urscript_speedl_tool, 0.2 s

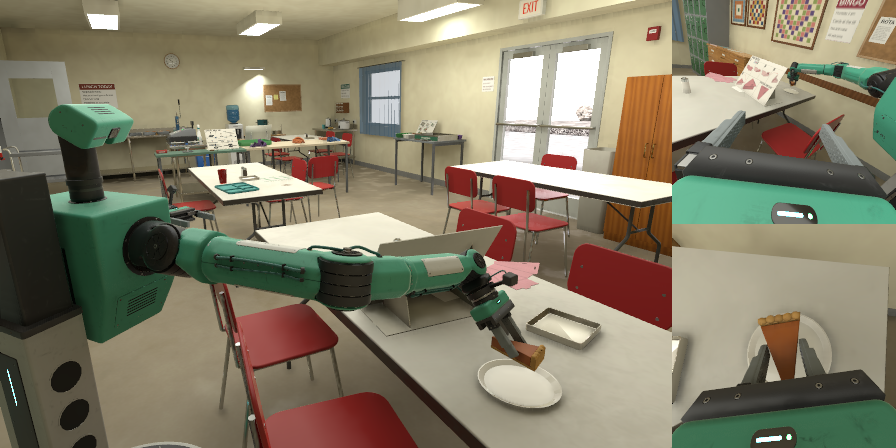R 398 547 860, 47 77 -43, -67 0 -74, 44. L -485 387 1435, 89 7 -45, -45 -5 -89, 110. Base. Camera 1394, -1 27 96, 100 2 0

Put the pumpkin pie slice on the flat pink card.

speedl(in_tool([0.042, 0.019, -0.173, 0.33, -0.04, -0.40]), a=5) # right
rq_move(156) # right
speedl(in_tool([0.000, -0.001, 0.002, 0.00, 0.00, 0.00]), a=5) # left
rq_move(0) # left
set_base([0.000, 0.000, 0.00])
